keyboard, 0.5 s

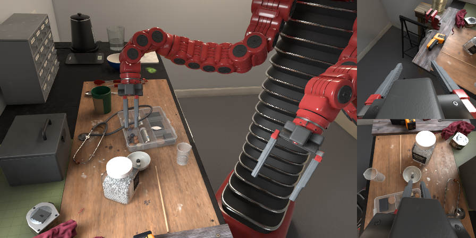R -124 534 703, 8 81 -58, -100 5 -7, 21. L 245 431 380, -44 76 -47, -73 0 68, 80. Camera 1489, 4 58 81, 100 -7 0

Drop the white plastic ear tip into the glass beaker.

R> d19 f5 s30 k2 q2 j2 L> d2 r1 s1
